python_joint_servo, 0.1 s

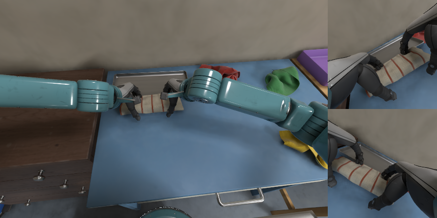R joints 64 33 -68 114 30 -76 80, 522 -55 817, -1 31 -95, 100 -2 -2, 82, tips 15 -3 124, 22 96 125, 4 92 125. L joints 100 33 -112 114 36 -56 108, 521 53 814, -1 -31 -95, -100 2 1, 83, tips 15 3 124, 21 -96 125, 4 -95 126. Torso joints 218. Base. Head -6 54. Camera 178 -7 1261, 58 -6 -81, -10 -99 0
right.servo_j([1.112, 0.573, -1.183, 1.995, 0.526, -1.328, 1.395])
right.gripper.move(0.082)
right.move_thumb(0.015, -0.003, 0.124)
right.move_index(0.022, 0.096, 0.125)
right.move_middle(0.004, 0.092, 0.125)
left.servo_j([1.748, 0.580, -1.949, 1.992, 0.635, -0.971, 1.893])
left.gripper.move(0.083)
left.move_thumb(0.015, 0.003, 0.124)
left.move_index(0.021, -0.096, 0.125)
left.move_middle(0.004, -0.095, 0.126)
torso.move(0.218)
base.move(0.000, 0.000, 0.000)
head.move(-0.100, 0.948)

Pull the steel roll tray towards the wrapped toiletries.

right.servo_j([1.114, 0.568, -1.182, 1.973, 0.535, -1.316, 1.386])
right.gripper.move(0.085)
right.move_index(0.021, 0.096, 0.125)
right.move_middle(0.003, 0.099, 0.125)
left.servo_j([1.748, 0.578, -1.948, 1.974, 0.645, -0.958, 1.881])
left.gripper.move(0.085)
left.move_middle(0.004, -0.098, 0.126)
